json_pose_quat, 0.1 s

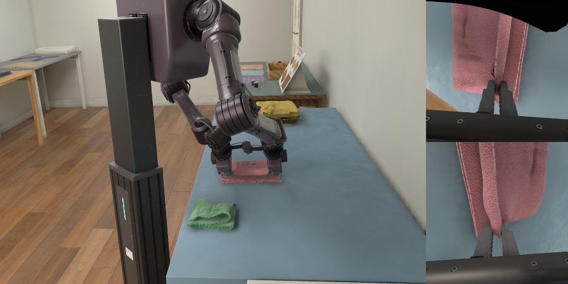R 350 -201 818, 47 34 -81, 56 60 57, 12. L 223 -82 818, 48 33 -81, -56 -60 -57, 7. Base. Camera -741 -1166 1446, 60 73 -33, 76 -65 -4
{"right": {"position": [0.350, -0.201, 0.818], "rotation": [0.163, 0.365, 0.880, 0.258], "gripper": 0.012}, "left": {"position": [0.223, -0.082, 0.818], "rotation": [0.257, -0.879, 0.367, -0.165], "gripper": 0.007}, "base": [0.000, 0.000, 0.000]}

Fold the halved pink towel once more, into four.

{"right": {"position": [0.351, -0.199, 0.818], "gripper": 0.006}, "left": {"position": [0.222, -0.082, 0.818]}}
